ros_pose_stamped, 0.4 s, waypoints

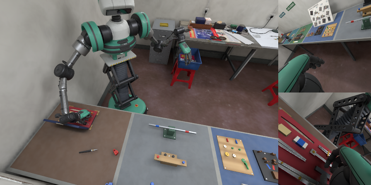R 290 -477 797, 5 8 -100, -67 74 3, 7, tips 17 31 106, 18 63 108, 7 43 74, -10 41 65, -21 39 59. L 397 358 1086, 1 0 -100, -100 0 -1, 96, tips 15 12 123, 21 -106 124, 4 -106 125, -13 -107 122, -28 -104 102. Base. Camera 911 -432 1659, -54 39 -74, 57 82 2
right_pose: {position: {x: 0.2902, y: -0.4768, z: 0.7967}, orientation: {x: -0.360, y: 0.932, z: 0.029, w: 0.040}}
right_gripper: {position: 0.0068}
right_thumb: {thumb_x: 0.0173, thumb_y: 0.0312, thumb_z: 0.1062}
right_index: {index_x: 0.0178, index_y: 0.0626, index_z: 0.1077}
right_middle: {middle_x: 0.0067, middle_y: 0.0435, middle_z: 0.0741}
right_ring: {ring_x: -0.0096, ring_y: 0.0405, ring_z: 0.0654}
right_little: {little_x: -0.0214, little_y: 0.0389, little_z: 0.0593}
left_pose: {position: {x: 0.3970, y: 0.3578, z: 1.0857}, orientation: {x: -0.708, y: 0.707, z: -0.003, w: 0.002}}
left_gripper: {position: 0.0960}
left_thumb: {thumb_x: 0.0150, thumb_y: 0.0120, thumb_z: 0.1231}
left_index: {index_x: 0.0211, index_y: -0.1057, index_z: 0.1242}
left_middle: {middle_x: 0.0040, middle_y: -0.1062, middle_z: 0.1253}
left_ring: {ring_x: -0.0125, ring_y: -0.1069, ring_z: 0.1215}
left_little: {little_x: -0.0281, little_y: -0.1044, little_z: 0.1022}
base: {forward: 0.0000, left: 0.0000, turn_left: 0.000}

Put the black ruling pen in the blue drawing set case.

right_pose: {position: {x: 0.3214, y: -0.4765, z: 0.8548}, orientation: {x: -0.150, y: 0.987, z: 0.020, w: 0.051}}
right_gripper: {position: 0.0072}
right_thumb: {thumb_x: 0.0173, thumb_y: 0.0298, thumb_z: 0.1062}
right_index: {index_x: 0.0176, index_y: 0.0640, index_z: 0.1077}
right_middle: {middle_x: 0.0066, middle_y: 0.0437, middle_z: 0.0736}
right_ring: {ring_x: -0.0096, ring_y: 0.0405, ring_z: 0.0652}
right_little: {little_x: -0.0212, little_y: 0.0390, little_z: 0.0594}
left_pose: {position: {x: 0.3969, y: 0.3578, z: 1.0858}, orientation: {x: -0.708, y: 0.707, z: -0.003, w: 0.002}}
base: {forward: -0.0001, left: -0.0001, turn_left: 0.000}
